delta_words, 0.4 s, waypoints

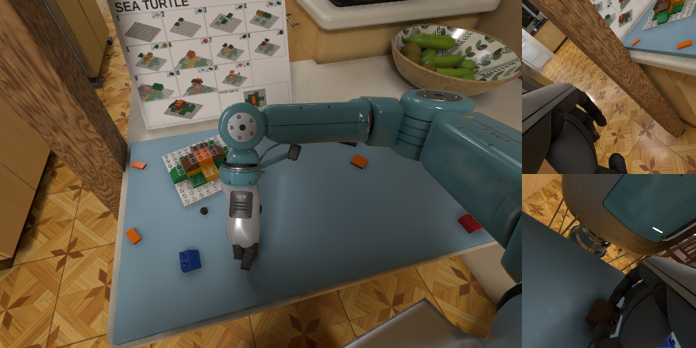R -22 445 181, 0 100 0, -8 0 -100, 16, tips 17 24 107, 17 67 108, 7 43 71. L -470 335 45, 0 100 0, -2 0 -100, 26, tips 16 -18 106, 16 -76 108, 6 -44 74. Base. Head -24 52. Camera 471, 0 79 61, 100 0 0

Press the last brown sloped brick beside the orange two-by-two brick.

R up 21 close 15t501509497i502491496m500500496 L open 1t500500500i500500500m500500500 B500500500
